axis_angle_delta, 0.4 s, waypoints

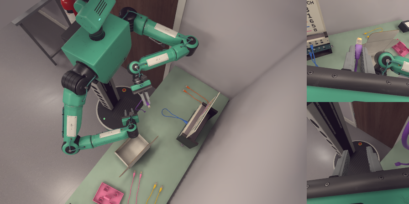R 290 -156 183, -57 62 -54, 73 69 1, 36. L 423 -126 463, 70 -51 -50, -59 -81 0, 13. Base. Camera 593 -433 1396, -14 33 -93, 87 49 4

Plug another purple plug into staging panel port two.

right position: 0.0 0.0 0.0
left gripper: 0.0
base: 0.0 0.0 0.0
